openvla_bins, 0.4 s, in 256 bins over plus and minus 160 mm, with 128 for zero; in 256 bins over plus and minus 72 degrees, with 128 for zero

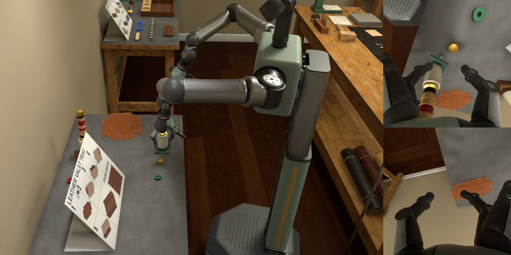R -118 -216 2179, -44 70 57, -12 58 -81, 53, tips 0 -36 145, 23 103 129, 0 35 146, -23 101 131. L -138 66 1888, -9 78 62, -86 25 -44, 57, tips 0 38 145, 23 -103 129, 0 -37 146, -23 -102 129. Base. Camera 1291, 4 -81 -59

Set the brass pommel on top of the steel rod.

128 128 128 128 128 128 110 128 128 128 128 128 128 128 128 128 128 128 128 117 170 142 122 141 131 116 128 128 128 128 128 128 128 128 128 128 128 128 128 128 128
